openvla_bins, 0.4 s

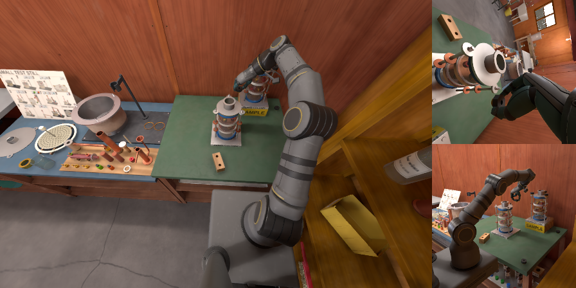R 106 -253 659, -11 17 98, -96 25 -15, 15, tips 13 19 105, 13 56 105, 5 38 53. Base. Camera 667, 0 -54 -84

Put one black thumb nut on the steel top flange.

103 135 127 128 113 107 0 128 128 128 128 128 128 128 128 128 128 128 128
